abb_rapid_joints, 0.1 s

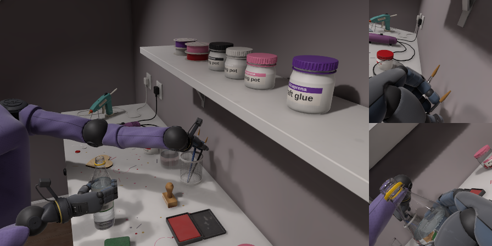R joints 63 10 -64 95 -155 21 -67, 548 161 123, -13 99 -4, 99 13 1, 38, tips 17 15 105, 26 68 106, 7 68 106. L joints 92 15 -39 28 -17 -101 156, 722 490 129, 55 60 -58, 79 -61 12, 16, tips 16 -25 105, 26 -56 107, 7 -56 107. Torso joints 219. Camera 1053 -447 622, -36 85 -38, 92 40 1
T_ROB_R: MoveAbsJ [63.4,9.7,-63.5,95.0,-154.7,21.1,-66.8], vmax, fine, tool0;
T_ROB_R: g_MoveTo 37.6;
T_ROB_R: Set_thumb [16.7,14.7,105.0];
T_ROB_R: Set_index [26.3,67.9,105.7];
T_ROB_R: Set_middle [7.2,67.9,105.7];
T_ROB_L: MoveAbsJ [92.0,14.7,-39.2,28.2,-16.9,-101.2,156.0], vmax, fine, tool0;
T_ROB_L: g_MoveTo 15.6;
T_ROB_L: Set_thumb [16.5,-24.7,105.4];
T_ROB_L: Set_index [26.3,-55.9,106.7];
T_ROB_L: Set_middle [7.2,-55.9,106.7];
Set_torso [219.1];

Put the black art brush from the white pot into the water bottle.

T_ROB_R: MoveAbsJ [63.4,9.7,-63.5,94.9,-154.7,21.0,-66.8], vmax, fine, tool0;
T_ROB_R: g_MoveTo 23.0;
T_ROB_R: Set_thumb [18.3,38.8,99.9];
T_ROB_R: Set_index [26.3,50.1,101.3];
T_ROB_R: Set_middle [7.2,59.1,104.3];
T_ROB_L: MoveAbsJ [94.9,11.9,-39.5,20.6,-17.2,-97.6,157.2], vmax, fine, tool0;
T_ROB_L: g_MoveTo 15.8;
T_ROB_L: Set_thumb [16.5,-24.4,105.4];
T_ROB_L: Set_index [26.3,-56.0,106.7];
T_ROB_L: Set_middle [7.2,-56.0,106.7];
